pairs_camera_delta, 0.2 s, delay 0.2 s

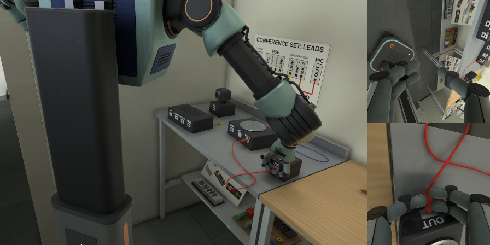R 334 189 1059, -23 77 59, -56 -60 57, 4, tips 0 -11 129, 12 9 130, -12 10 130. L -401 -77 1258, 55 80 25, 80 -59 11, 30, tips 0 24 146, 12 -23 147, -12 -23 147. Base. Camera 608, 3 -92 -39

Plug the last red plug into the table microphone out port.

R: position x=+4 y=+3 z=-1 rotation rx=-23.8 ry=+6.6 rz=-16.0 grip=-4 thumb thumb_x=+0 thumb_y=+12 thumb_z=-8 index index_x=+0 index_y=-10 index_z=-6 middle middle_x=+0 middle_y=-11 middle_z=-6 | L: position x=+0 y=+0 z=+2 rotation rx=-0.1 ry=+0.0 rz=+0.0 grip=+1 thumb thumb_x=+0 thumb_y=+0 thumb_z=+0 index index_x=+0 index_y=+0 index_z=+0 middle middle_x=+0 middle_y=+0 middle_z=+0 | base forward=+0 left=+0 turn_left=+0.0
